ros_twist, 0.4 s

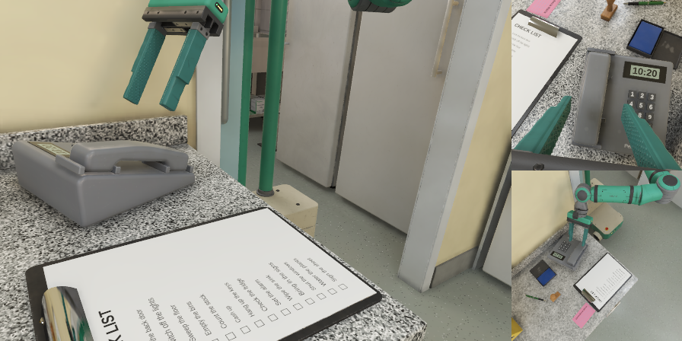R 243 -652 145, 25 -51 -82, -93 -36 -7, 72. Camera 812 -842 283, -76 52 -39, 54 84 6

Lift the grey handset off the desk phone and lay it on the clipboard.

twist: {linear: {x: 0.036, y: -0.045, z: -0.107}, angular: {x: 0.00, y: 0.00, z: -0.02}}
gripper: {position: 0.072}
